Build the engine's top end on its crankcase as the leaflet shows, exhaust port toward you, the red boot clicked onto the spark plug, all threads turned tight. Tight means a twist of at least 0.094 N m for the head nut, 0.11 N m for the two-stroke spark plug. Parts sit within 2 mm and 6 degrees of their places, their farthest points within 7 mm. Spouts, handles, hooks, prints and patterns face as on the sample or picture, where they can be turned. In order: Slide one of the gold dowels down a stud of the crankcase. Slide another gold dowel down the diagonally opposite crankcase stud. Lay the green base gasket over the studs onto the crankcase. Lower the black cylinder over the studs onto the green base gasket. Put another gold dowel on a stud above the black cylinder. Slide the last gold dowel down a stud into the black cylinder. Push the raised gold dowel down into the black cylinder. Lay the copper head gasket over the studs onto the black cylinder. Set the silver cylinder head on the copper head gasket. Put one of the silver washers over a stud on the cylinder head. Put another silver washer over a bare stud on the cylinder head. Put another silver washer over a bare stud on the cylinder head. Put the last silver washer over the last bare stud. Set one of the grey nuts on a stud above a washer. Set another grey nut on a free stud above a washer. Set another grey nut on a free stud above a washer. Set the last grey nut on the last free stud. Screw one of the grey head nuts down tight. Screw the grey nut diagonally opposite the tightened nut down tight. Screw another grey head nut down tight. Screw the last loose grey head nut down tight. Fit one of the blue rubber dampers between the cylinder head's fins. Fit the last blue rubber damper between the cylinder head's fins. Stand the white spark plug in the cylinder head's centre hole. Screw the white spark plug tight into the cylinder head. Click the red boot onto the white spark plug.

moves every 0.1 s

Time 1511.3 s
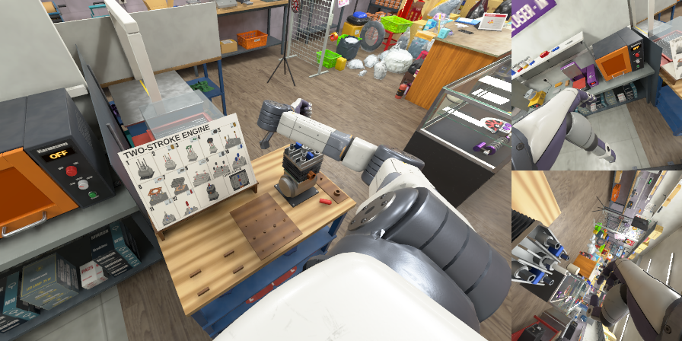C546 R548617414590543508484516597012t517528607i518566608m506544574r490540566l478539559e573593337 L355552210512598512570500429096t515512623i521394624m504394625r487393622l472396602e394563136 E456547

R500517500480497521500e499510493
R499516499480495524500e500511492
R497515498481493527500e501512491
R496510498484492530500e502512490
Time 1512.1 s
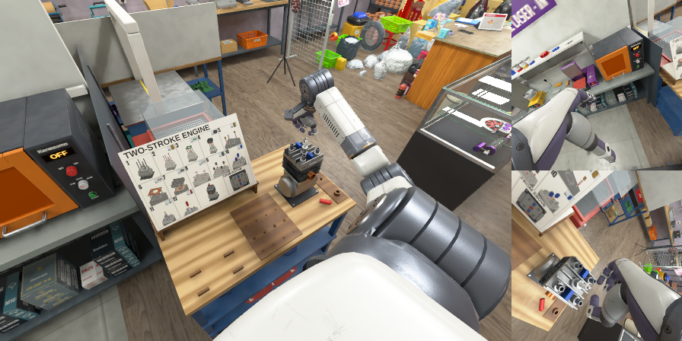C546 R544626412540591494446529579012t517528607i518566608m506544574r490540566l478539559e574602330 L355552210512598512570500429096t515512623i521394624m504394625r487393622l472396602e394564136 E456547

R501489501500493527500
R503488501502494523500
R504489501503496519500
R505490501503497515500e503504494
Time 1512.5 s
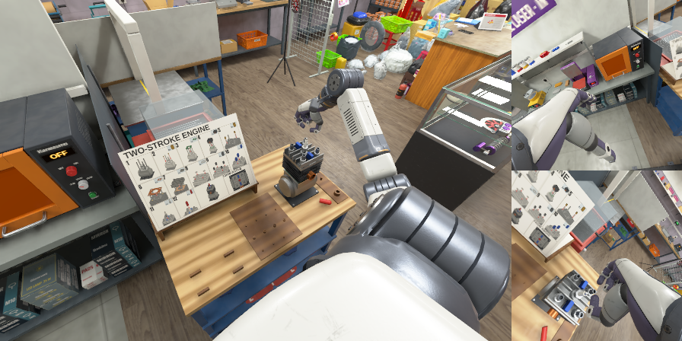C546 R543623413512599497434510575012t517528607i518566608m506544574r490540566l478539559e574606326 L355552210512598512570500429096t515512623i521394624m504394625r487393622l472396602e394564136 E456547

R503492500502498510500
R502496500501499505500
R501498500501500502500
hold
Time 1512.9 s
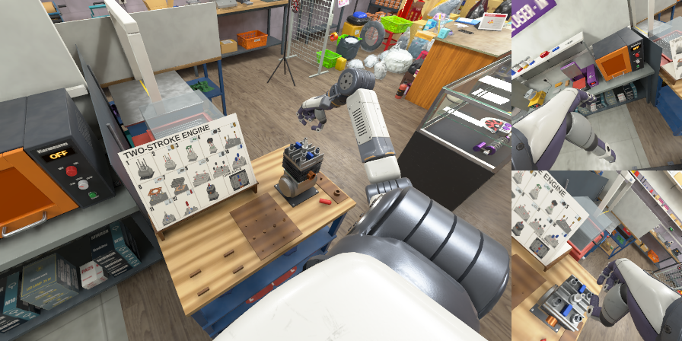C546 R544620413500600500432500573012t517528607i518566608m506544574r490540566l478539559e575606325 L355552210512598512570500429096t515512623i521394624m504394625r487393622l472396602e393564136 E456547

hold
hold
R499501500500497500500t500501500i500499500 L500505500
R499503500500493500500t500504499i500496499m500500499r500500499l501500499 L500511500
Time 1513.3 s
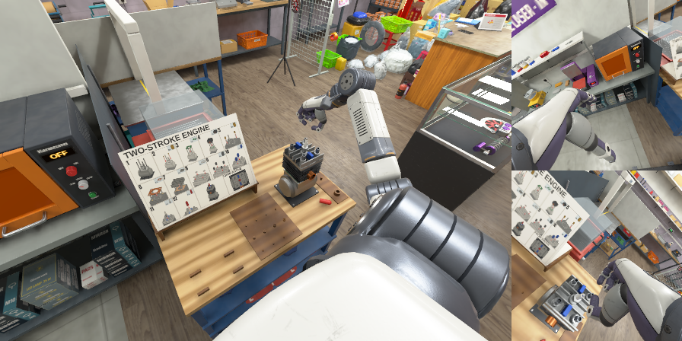C546 R544620413500600500430500572011t517529607i518566608m506544574r490540566l478539559e575606325 L355553210512598512570500429096t515512623i521394624m504394625r487393622l472396602e394564136 E456547

R500505500500487500500t500501500i500499500m499500500r500501500l501500500 L500522500
R500508501500481500500t500504499i500497499m500500499r500500499l500500499 L500531500
R499509501500475500500t500500499i500499500m500500501r500500501l500500501 L500539500
R499511500500472500500t500503499i500496499m500500499r500500499l500500499 L500542500
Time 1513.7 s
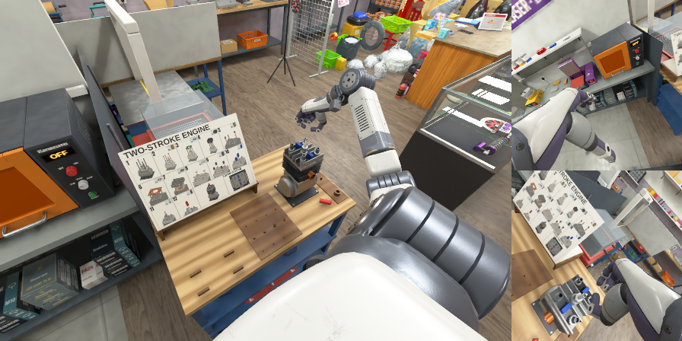C546 R544623413500600500414500551007t518531605i518563607m506544573r490540566l479539559e575604328 L355565210512598512571500429096t515512623i521394624m504394625r487393622l472396602e396573136 E456547

R499511500500470500500t500499501i500501501m500500501r500500501l500500501 L500538500
R499512500500470500500i500501501 L500530500
R499511500500470500500t500498501 L500520500
R500511500500471500500 L500513500
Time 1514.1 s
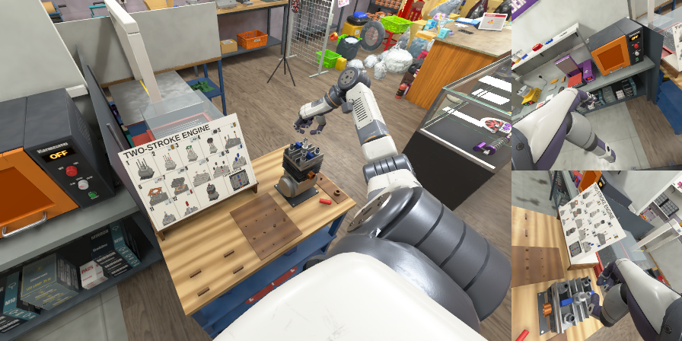C546 R543628413500600500401500514008t517531606i518563608m506544574r490540566l478539560e574597334 L355576210512598512570500429096t515512623i521394624m504394625r487393622l472396602e400583136 E456547

R500509500500475500500 L500506500
R500508500500479500500 L500502500
R499509500500485500500
R499511500500490500500
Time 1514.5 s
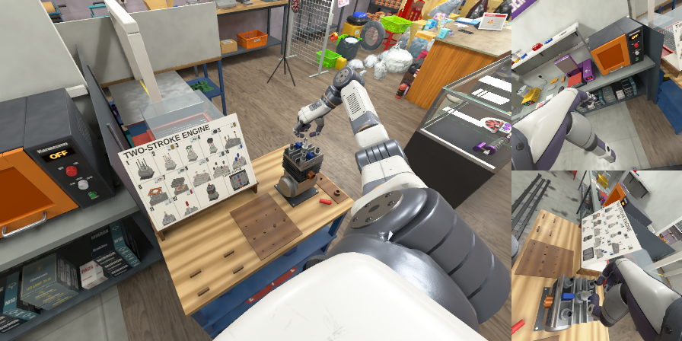C547 R543631413500600500401500488008t517530607i518563608m506544574r490540566l478539560e569592340 L355577210512598512570500429096t515512623i521394624m504394625r487393622l472396602e401585136 E456547

R500514500500495499500
R500516500 L500500500
R500515500
R500511500
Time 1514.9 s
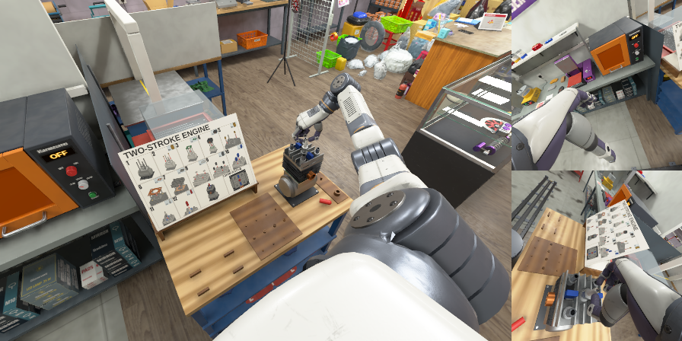C546 R543636413500600500401500485008t517530607i518563608m506544574r490540566l478539560e567592341 L355577210512598512570500429096t515512623i521394624m504394625r487393622l472396602e401585136 E456547

R500506500500500500500
hold
hold
R500500500500501500500t500505500i500495500
hold
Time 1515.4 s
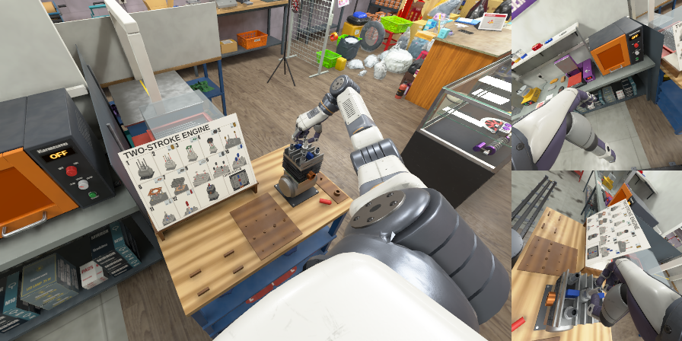C546 R543638413500600500401500485007t517531607i518562608m506544574r490540566l478539560e567592341 L355577210512598512570500429096t515512623i521394624m504394625r487393622l472396602e401585136 E456547

R500500500500502500500i501495500
R500500500500504500500t500498500i501495500
R500500500500514500500i501495500
R500501500500527500500i500497500
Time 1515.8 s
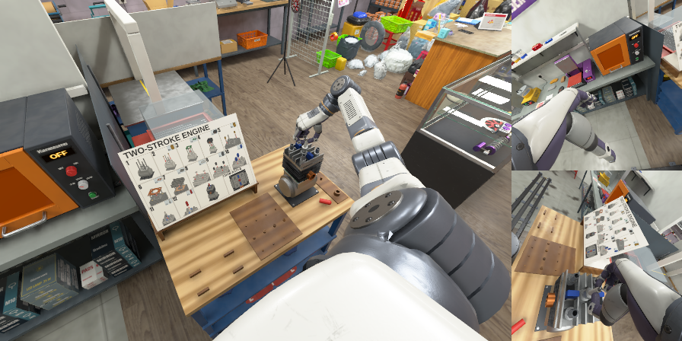C547 R543638413500600500401500489003t517533607i519557608m506544574r490540566l478539560e568594339 L355577210512598512570500429096t515512623i521394624m504394625r487393622l472396602e401585136 E456547

R501500500500541500500t502512494i502489493m500500499r500500498l501500499
R502500500500552500500t503525485i504480483m500500497r500500497l501500497
R503500499500557500500t505532476i506475475r500500497e511537458
R502500499501559500500t505530477i506474475m500500497r500500497l501500497
